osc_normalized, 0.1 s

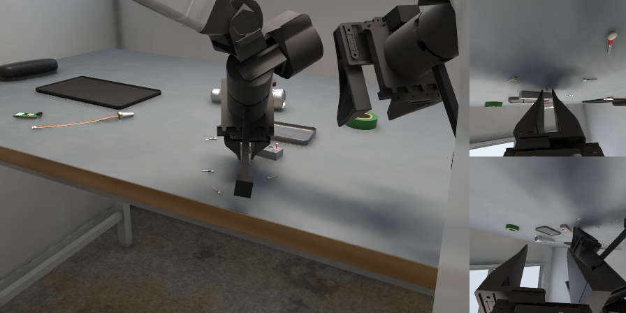R 630 -68 911, 45 68 -57, -84 54 -2, 75. L 611 110 813, 59 44 -68, -62 78 -3, 16. Camera 101 -252 1085, 73 55 -40, 61 -79 3

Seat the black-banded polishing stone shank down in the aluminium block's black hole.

[0.000, 0.000, 0.000, 0.000, 0.000, 0.000, -1.00, 0.000, 0.000, 0.000, 0.000, 0.000, 0.000, 0.58]
